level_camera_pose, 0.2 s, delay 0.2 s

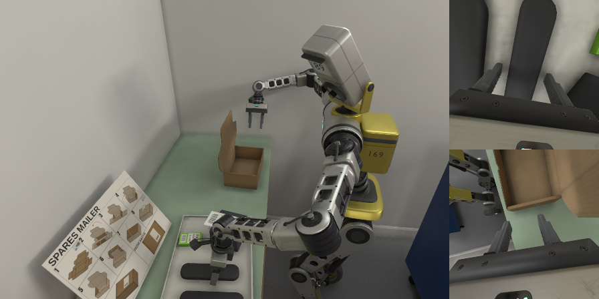R 132 679 1348, -11 90 -42, -97 0 24, 49. L -75 834 596, -22 98 1, 6 0 100, 80. Base. Camera 1641, -3 52 86, 100 5 0
R533670587489590458403500524049 L481709399478598501506500600080 B500500500

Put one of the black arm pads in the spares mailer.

L481708399478598501506500600040
